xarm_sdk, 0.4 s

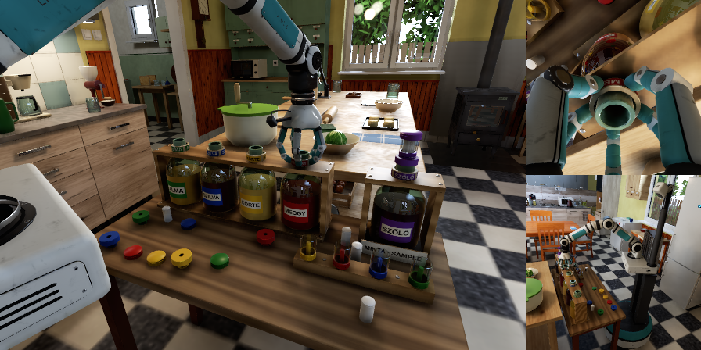R 716 52 219, 0 0 -100, 92 39 0, 50, tips 0 -31 145, 32 -9 146, 20 28 145, -19 27 145, -29 -9 145. Base. Camera 117 -390 491, 65 65 -40, 69 -72 -3
arm.set_servo_cartesian([716.5, 51.9, 218.8, 179.9, 0.3, 113.1])
arm.set_gripper_position(267)
arm.move_thumb(0.0, -31.3, 144.9)
arm.move_index(31.6, -9.4, 145.8)
arm.move_middle(20.2, 27.6, 145.3)
arm.move_ring(-19.4, 26.8, 145.2)
arm.move_little(-29.4, -9.3, 144.6)
base.move(0.0, 0.0, 0.0)

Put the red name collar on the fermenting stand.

arm.set_servo_cartesian([716.9, 52.1, 216.8, 179.9, 0.2, 113.0])
arm.set_gripper_position(196)
arm.move_thumb(0.0, -30.3, 144.9)
arm.move_index(30.6, -9.4, 145.8)
arm.move_middle(20.2, 26.6, 145.3)
arm.move_ring(-19.3, 25.8, 145.2)
arm.move_little(-28.4, -9.3, 144.6)
base.move(0.0, -0.1, 0.0)
